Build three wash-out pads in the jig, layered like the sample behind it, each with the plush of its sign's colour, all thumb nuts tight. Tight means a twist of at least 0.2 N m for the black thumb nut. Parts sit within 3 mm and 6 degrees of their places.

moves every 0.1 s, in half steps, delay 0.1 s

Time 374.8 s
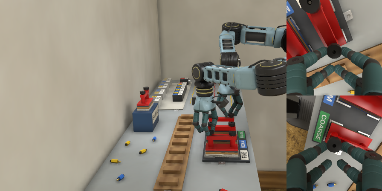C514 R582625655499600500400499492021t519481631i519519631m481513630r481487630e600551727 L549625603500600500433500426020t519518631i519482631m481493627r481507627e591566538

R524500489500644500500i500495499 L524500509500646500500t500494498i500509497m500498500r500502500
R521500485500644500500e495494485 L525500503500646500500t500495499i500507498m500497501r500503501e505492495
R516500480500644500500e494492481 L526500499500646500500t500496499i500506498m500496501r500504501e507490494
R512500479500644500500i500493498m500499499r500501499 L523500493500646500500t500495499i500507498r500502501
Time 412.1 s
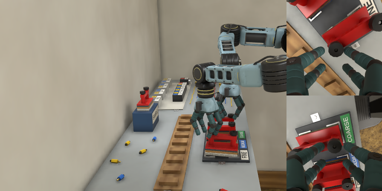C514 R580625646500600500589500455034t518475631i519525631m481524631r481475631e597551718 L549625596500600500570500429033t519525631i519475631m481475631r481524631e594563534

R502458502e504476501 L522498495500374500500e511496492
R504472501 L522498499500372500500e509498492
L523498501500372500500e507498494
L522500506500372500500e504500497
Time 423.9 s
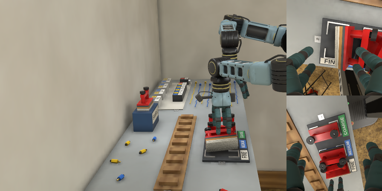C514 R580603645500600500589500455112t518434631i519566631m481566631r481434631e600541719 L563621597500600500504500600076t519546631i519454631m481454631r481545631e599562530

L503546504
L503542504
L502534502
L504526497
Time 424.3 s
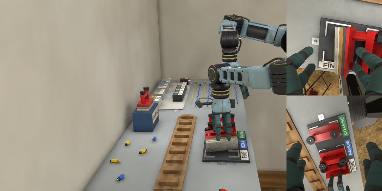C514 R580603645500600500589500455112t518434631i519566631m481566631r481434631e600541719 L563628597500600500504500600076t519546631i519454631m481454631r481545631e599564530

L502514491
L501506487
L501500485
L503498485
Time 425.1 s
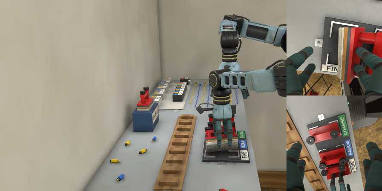C514 R580603645500600500589500455112t518434631i519566631m481566631r481434631e600541719 L563631593500600500504500600076t519546631i519454631m481454631r481547631e602564528

L500498482
L502496479
L502496479
L502496479
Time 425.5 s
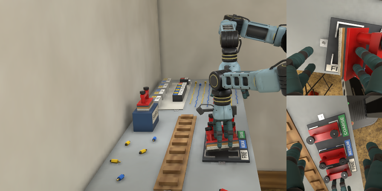C514 R580603645500600500589500455112t518434631i519566631m481566631r481434631e600541719 L562631589500600500504500600076t519546631i519454631m481454631r481546631e604564526

L501496477
L501496477
L501496477r500501500
L502496479
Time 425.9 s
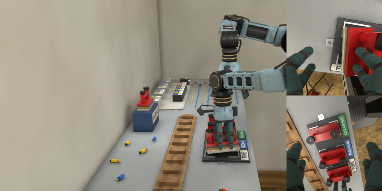C514 R580603645500600500589500455112t518434631i519566631m481566631r481434631e600541719 L562630585500600500504500600076t519546631i519454631m481454631r481545631e607563525

L502496479r500502501
L502496479
L501496477
L501496477
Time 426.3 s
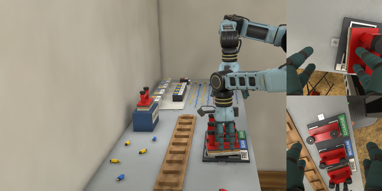C514 R580603645500600500589500455112t518434631i519566631m481566631r481434631e600541719 L562630581500600500504500600076t519546631i519454631m481454631r481546631e610563523

hold
Lr500499499
L502498500
hold
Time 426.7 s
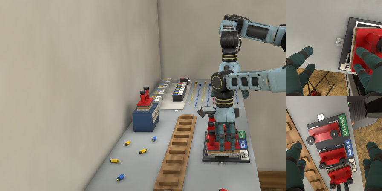C514 R580603645500600500589500455112t518434631i519566631m481566631r481434631e600541719 L562630578500600500504500600076t519546631i519454631m481454631r481546631e612563522

hold
L502480502t500488500i500512500m500511500r500489500
L502462502r500487500
L502448502t500488500i500512500m500511500r500488500
L503446505t500488500i500512500m500512500r500488500
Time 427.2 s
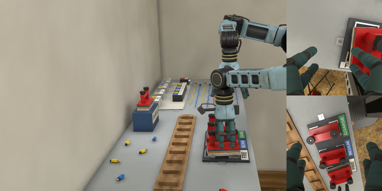C514 R580603645500600500589500455112t518434631i519566631m481566631r481434631e600541719 L562626578500600500504500600057t519536631i519463631m481462631r481537631e613562522

L505456522500500500500t500488500i500512500m500512500r500488500e488488502
L506468538t500497499i500505499m500505499r500495499e476492511
L507484552t500488497i500520495m500520495r500480495e463494518
L506492556t500497499i500506499m500506499r500495499
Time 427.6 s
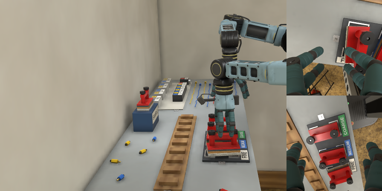C514 R580603645500600500589500455112t518434631i519566631m481566631r481434631e600541719 L562619582500600500504500600037t519527631i519473631m481472631r481527631e611560522

L506496558t500485496i500520493m500521493r500480494
L508498558t500502502i500497502m500497502r500503502
L508500556i500494502m500494502r500506502
L507500552
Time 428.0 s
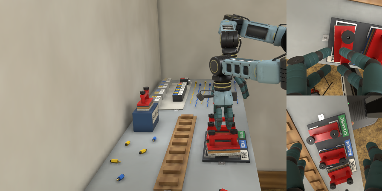C514 R580603645500600500589500455112t518434631i519566631m481566631r481434631e599541719 L563618591500600499504501600016t519518629i519485628m481485628r481515628e604560526

L505498536
L504498520
hold
hold
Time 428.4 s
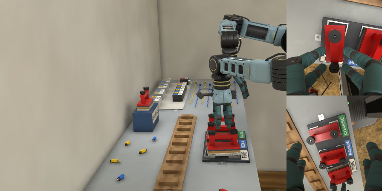C514 R580603646500600500589500455112t518434631i519566631m481566631r481434631e599541719 L564618597500600499504500600030t519523631i519477631m481477631r481523631e599561530

hold
L500514502
L500530502
L500540502
L502540500
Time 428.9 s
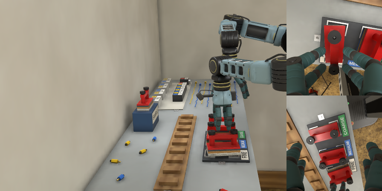C514 R580603645500600500589500455112t518434631i519566631m481566631r481434631e599541719 L563621597500600500504500600030t519523631i519477631m481476631r481523631e599561530

L502536502
L504532501
L504520501
hold
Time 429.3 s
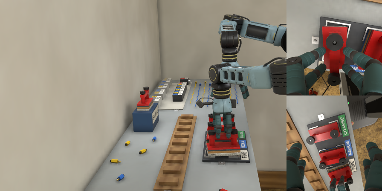C514 R580603645500600500589500455112t518434631i519566631m481566631r481434631e599541719 L563627597500600500504500600030t519523631i519477631m481476631r481523631e599564530

hold
L502500502
hold
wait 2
Lt500494500i500504500m500505500r500496500
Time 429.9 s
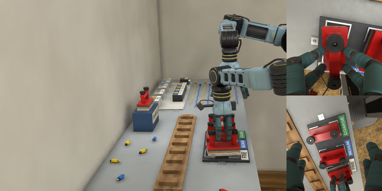C514 R580603645500600500589500455112t518434631i519566631m481566631r481434631e599541719 L563629597500600500504500600030t519523631i519477631m481476631r481523631e599564530

hold
Li500504500
Lt500494500i500504500m500505500r500496500
L502498502t500499499i500504500m500505500r500496500
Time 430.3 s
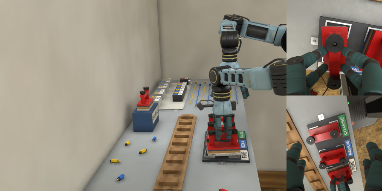C514 R580603645500600500589500455112t518434631i519566631m481566631r481434631e599541719 L563629597500600500504500600021t519518631i519481631m481481631r481520631e599564530

Li500504500r500496500
Li500504500m500502500r500496500
Li500502500m500499500r500501500
Lt500489496i500515494m500516493r500485494
Lt500478490i500529484m500531483r500470484
Lt500471484i500539473m500540472r500460473
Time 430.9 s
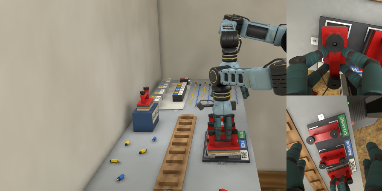C514 R580603645500600500589500455112t518434631i519566631m481566631r481434631e599541719 L563629597500600500504500600017t519517631i519485631m481484631r481517631e599564530

Lt500473485m500539474r500461474
Lt500474486i500537474m500538474
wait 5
L502494502500502502500
L500490502502506502500
L500488502502510502500
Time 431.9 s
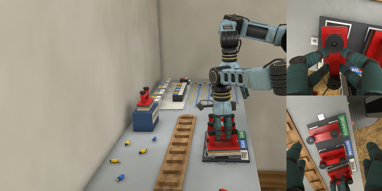C514 R580603645500600500589500455112t518434631i519566631m481566631r481434631e599541719 L563629597500600500505500600013t519515630i519486630m481486630r481515630e599564530

L499488504500514500500
L499492504500516500500
L499494504500518500500
L498496502500514500500
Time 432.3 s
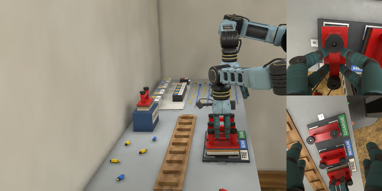C514 R580603645500600500589500455112t518434631i519566631m481566631r481434631e600541719 L563628597500600501513499599013t519515630i519486630m481486630r481515630e599564530

L500492502
hold
hold
hold
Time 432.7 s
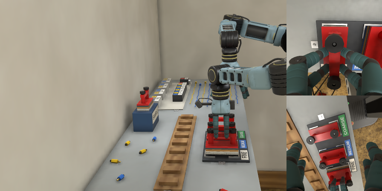C514 R580603645500600500589500455112t518434631i519566631m481566631r481434631e600541719 L562628597500600501518499598013t519515630i519486630m481486630r481515630e599564530

hold
L502498502
L502502502498502502500
L502506502
L502508502
L504508501500500500500
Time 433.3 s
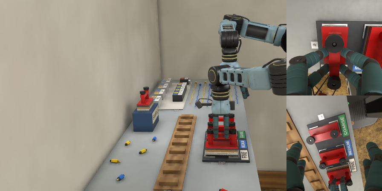C514 R580603645500600500589500455112t518434631i519566631m481566631r481434631e600541719 L562628597499600500518500598013t519515630i519486630m481486630r481515630e599564530

L504508501
hold
hold
hold
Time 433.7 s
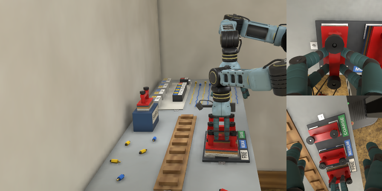C514 R581603645500600500589500455112t518434631i519566631m481566631r481434631e599541719 L563630597499600500518500598013t519515629i519486630m481486630r481515630e599564530

L500496502
L502492502500500500500
L504492501
hold
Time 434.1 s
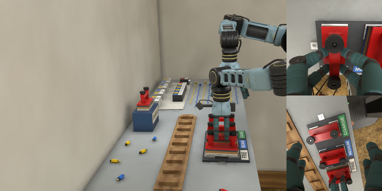C514 R580603645500600500589500455112t518434631i519566631m481566631r481434631e599541719 L562630597498600500518500598013t519515630i519486630m481486630r481515630e599564530

hold
hold
L502496502500500498500t500475488r500462474
L498498502499500494500
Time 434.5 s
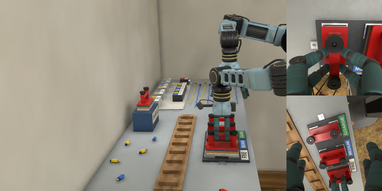C514 R580603645500600500589500455112t518434631i519566631m481566631r481434631e600541719 L563629597499600500518500598013t519515630i519486630m481486630r481515630e599564530

L496500503498500490500e486498511
L497500505498500490500e482494514
L499500504
L500500502
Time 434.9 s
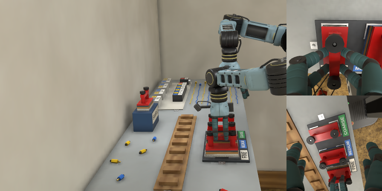C514 R580603645500600500589500455112t518434631i519566631m481566631r481434631e599541719 L562630597504600499518500598013t519515630i519486630m481486630r481515630e597564532

L502500502
hold
hold
hold
L502502502t500487495i500521490m500521490r500478490
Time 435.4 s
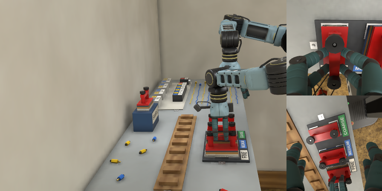C514 R580603645500600500589500455112t518434631i519566631m481566631r481434631e600541719 L562630597504600499518500598013t519515630i519486630m481486630r481515630e597564532

Lt501500500i500501500m500499500r500500501
Lt500502500i500498500m500498500r500502500
L500500502t500504500i500496500m500496500r500504500
Lt500508500i500491500m500492500r500507499
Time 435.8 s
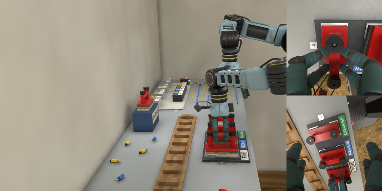C514 R580603645500600500589500455112t518434631i519566631m481566631r481434631e600541719 L562630597504600499518500598018t519517630i519484631m481483631r481518631e597564532

Lt500509501i500490500m500490500r500509500
Lt500506501i500492500m500493500r500506500
Li500496500
hold
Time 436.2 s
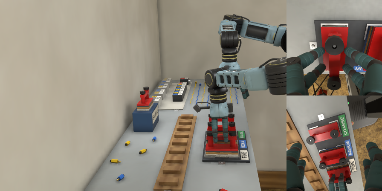C514 R580603645500600500589500455112t518434631i519566631m481566631r481434631e600541719 L562631597504600499519500598035t519526631i519475631m481475631r481525631e597564532

hold
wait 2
L498496502500502500500
L492490502500506502500
L488484502501508504500
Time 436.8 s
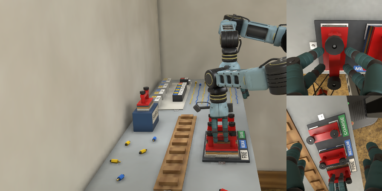C514 R580603645500600500589500455112t518434631i519566631m481566631r481434631e600541719 L562630597504600499519500598035t519526631i519474631m481475631r481525631e597564532

L484480503501510506500
L484478503501512506500
L484478503501512506500
L488482502501510504500
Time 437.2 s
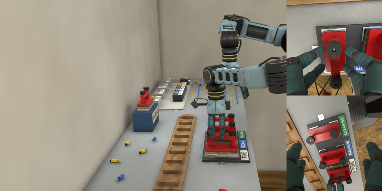C514 R580603645500600500589500455112t518434631i519566631m481566631r481434631e600541719 L559627598501600500525500597035t519526631i519474631m481475631r481525631e596563532

hold
hold
hold
Lt500494500i500505500m500505500r500495500
Lt500488500i500511500m500511500r500489500
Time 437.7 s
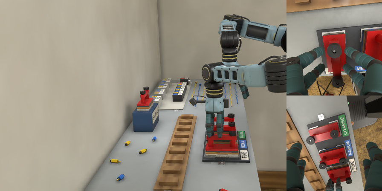C514 R580603645500600500589500455112t518434631i519566631m481566631r481434631e600541719 L557626598500600500529500596035t519526631i519474631m481475631r481525631e596562532

Lt500488500m500511500
Lt500495500i500509500m500506500r500494500
L502500500t500501499i500498500m500504500r500496500
Lt500492497i500510497m500507498r500493498
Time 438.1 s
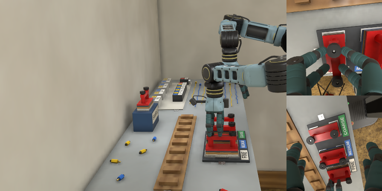C514 R580603646500600500589500455112t518434631i519566631m481566631r481434631e600541719 L557626598500600500528500596023t519519632i519480632m481484631r481516631e596562532

Lt500480492i500526488m500523489r500477489
Lt500470486i500539477m500534478r500466478
L502500500498508500500t500469484i500541474m500532477r500469477
L502500498498516500500i500542473r500473480
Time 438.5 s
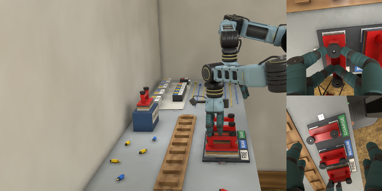C514 R580603646500600500589500455112t518434631i519566631m481566631r481434631e600541719 L557626598500600500528500596020t519517631i519481631m481495627r481505627e596563532

L502498498498522500500m500527480
L501498496500522500500
L504498497
L504498499500508502500
